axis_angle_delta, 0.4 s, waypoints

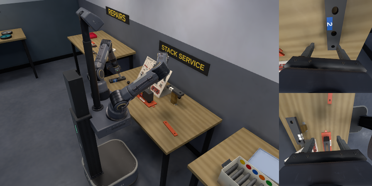R 511 -86 1046, -1 0 -100, -100 0 1, 76. L 462 569 796, 26 -9 -96, 28 96 -1, 76. Base. Camera -383 -1133 1897, 45 68 -58, 84 -55 0

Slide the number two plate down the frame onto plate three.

right rotation: 0.47 -0.78 0.40 0.3
left position: -1.0 3.5 -1.2; rotation: 0.16 0.54 0.82 10.5
base: 0.0 0.0 0.0
